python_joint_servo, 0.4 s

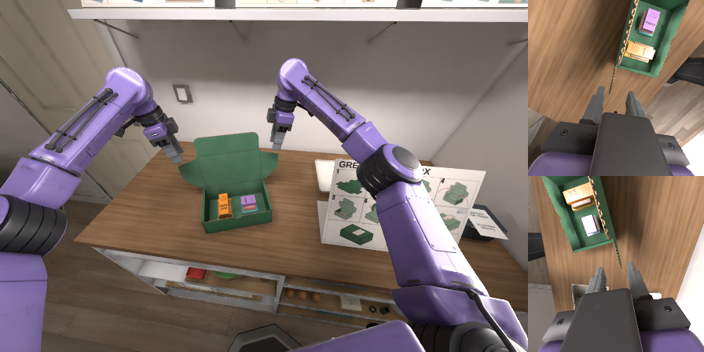R joints 100 22 103 49 -38 -130 -7, 640 -167 260, 1 17 -98, 100 -8 0, 40. L joints 101 23 101 51 -37 -127 -8, 637 161 260, 2 -18 -98, -100 -8 0, 40. Torso joints 747. Base. Head -12 44. Camera 131 -17 607, 70 -15 -69, -21 -98 0
right.servo_j([1.747, 0.379, 1.805, 0.862, -0.664, -2.275, -0.128])
right.gripper.move(0.040)
left.servo_j([1.766, 0.394, 1.756, 0.895, -0.645, -2.223, -0.147])
left.gripper.move(0.040)
torso.move(0.747)
base.move(0.000, 0.000, 0.000)
head.move(-0.210, 0.767)

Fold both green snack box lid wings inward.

right.servo_j([1.750, 0.336, 1.814, 0.777, -0.666, -2.304, -0.237])
left.servo_j([1.773, 0.320, 1.758, 0.750, -0.638, -2.277, -0.263])
